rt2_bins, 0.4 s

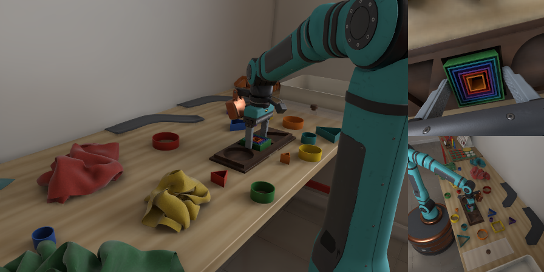R 314 -462 33, 0 0 -100, 33 94 0, 83. Camera 161 527 462, 29 -87 -39, -94 -33 3

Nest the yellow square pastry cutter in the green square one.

0 128 127 147 128 128 128 63
